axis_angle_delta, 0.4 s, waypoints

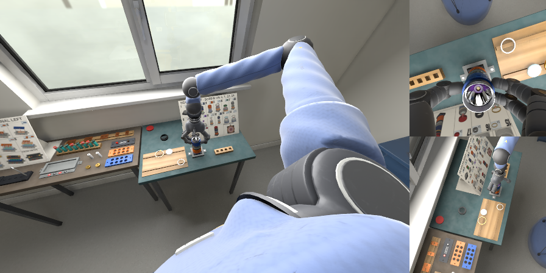R 620 -332 110, 0 0 -100, 66 76 0, 50, tips 0 -37 163, 15 35 161, -15 36 162. Head -35 46. Camera 122 -53 757, 57 -39 -72, -57 -82 0

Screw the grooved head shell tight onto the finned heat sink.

position: 0.1 0.0 0.1; gripper: 5.9; thumb: 0.0 -0.6 0.9; index: 0.0 0.4 0.9; middle: 0.0 0.6 0.9
head: 0.1 0.0
